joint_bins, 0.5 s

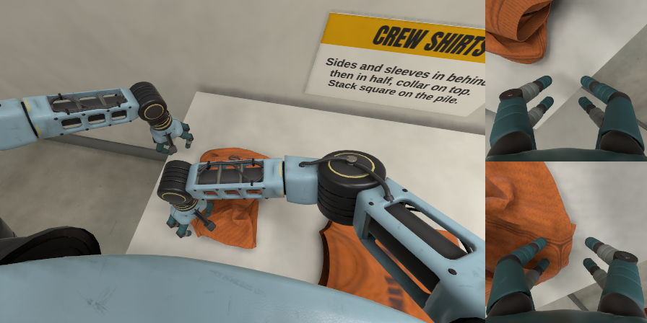R joints 61 -19 -105 73 68 -75 -52, 255 184 866, -6 3 -100, -86 50 7, 54, tips 19 -35 131, 19 35 131, -19 35 131, -19 -35 131. L joints 66 63 -93 101 68 -62 -11, 470 303 891, 14 0 -99, -56 82 -9, 41, tips 19 29 131, 19 -28 131, -19 -28 131, -19 28 131. Torso joints 803. Base. Head 12 60. Camera 118 17 1485, 48 10 -87, 20 -98 0

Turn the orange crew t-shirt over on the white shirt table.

126 127 126 124 127 130 126 126 128 128 128 128 128 128 128 128 128 128 128 128 128 128 128 128 128 128 128 93 128 128 128 128 128 128 128 128 128 128 128 128 128 128 128 128 128 128
